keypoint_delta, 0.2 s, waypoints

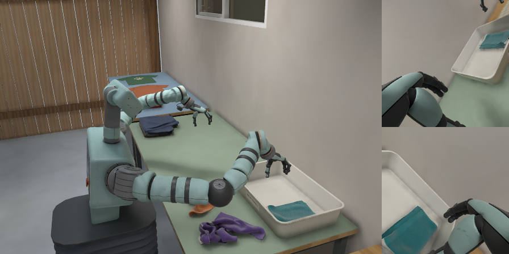R 338 691 1139, 5 100 2, 96 -5 29, 69, tips 13 -1 104, 18 80 105, 3 80 105. L 45 627 1549, 13 99 1, -99 13 3, 62, tips 13 -2 105, 18 -76 105, 3 -77 105. Base. Camera 939, -1 38 92, 100 3 0

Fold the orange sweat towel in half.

R495496504498501499506499501t500499500i500501500m500501500 L496500504500500500500500500t500501500i500500500m500500500 B468594420
